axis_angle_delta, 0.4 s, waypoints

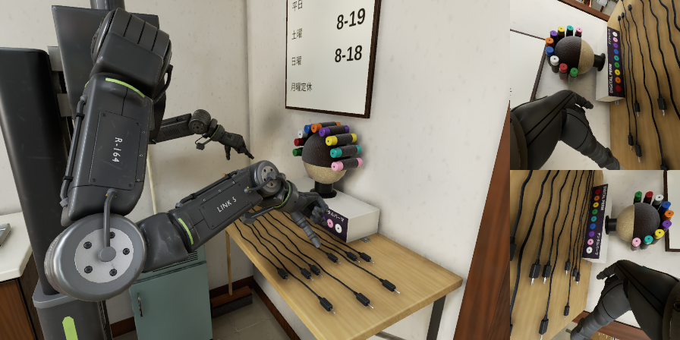R 420 -267 128, 45 -51 -73, 75 66 0, 60, tips 13 -11 103, 13 88 104, 5 36 63, -8 34 55, -18 32 51. L 461 261 174, 45 32 -83, -70 71 -10, 61, tips 13 11 103, 13 -89 104, 5 -36 63, -9 -34 56, -18 -33 51. Base. Camera 43 -704 444, 43 86 -29, 89 -45 -2

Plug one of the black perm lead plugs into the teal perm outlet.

right position: 0.0 0.0 0.0; thumb: 0.0 0.0 0.0; index: 0.1 0.1 0.0; middle: 0.0 0.0 0.0; ring: 0.0 0.0 0.0; little: 0.1 0.0 0.1
left position: -4.2 0.5 -5.0; rotation: 0.88 -0.21 0.43 12.4; thumb: 0.0 0.0 0.0; index: 0.0 0.0 0.0; middle: 0.0 0.0 0.0; ring: 0.0 0.0 0.0; little: 0.0 0.0 0.0
base: 0.0 0.0 0.0
